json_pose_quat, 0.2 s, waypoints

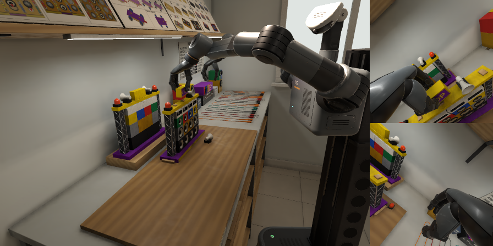R 490 -412 298, 0 0 -100, 95 -30 0, 41, tips 17 18 124, 26 75 125, 6 76 125, -15 76 121. L 636 -97 304, 0 0 -100, -94 33 0, 21, tips 17 -27 123, 25 -65 125, 6 -64 124, -14 -63 121. Base. Camera 544 947 508, 8 -94 -34, -100 -6 -5
{"right": {"position": [0.490, -0.412, 0.298], "rotation": [0.000, -0.807, -0.591, -0.001], "gripper": 0.041, "thumb": [0.017, 0.018, 0.124], "index": [0.026, 0.075, 0.125], "middle": [0.006, 0.076, 0.125], "ring": [-0.015, 0.076, 0.121]}, "left": {"position": [0.636, -0.097, 0.304], "rotation": [0.001, 0.578, -0.816, 0.000], "gripper": 0.021, "thumb": [0.017, -0.027, 0.123], "index": [0.025, -0.065, 0.125], "middle": [0.006, -0.064, 0.124], "ring": [-0.014, -0.063, 0.121]}, "base": [0.000, 0.000, 0.000]}

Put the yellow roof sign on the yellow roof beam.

{"right": {"position": [0.490, -0.411, 0.299], "rotation": [0.000, -0.808, -0.590, -0.001], "middle": [0.006, 0.075, 0.125], "ring": [-0.016, 0.076, 0.121]}, "left": {"position": [0.635, -0.098, 0.295], "rotation": [0.001, 0.579, -0.816, 0.003], "gripper": 0.006, "thumb": [0.018, -0.044, 0.118], "index": [0.024, -0.054, 0.122], "middle": [0.006, -0.058, 0.122], "ring": [-0.014, -0.060, 0.120]}}
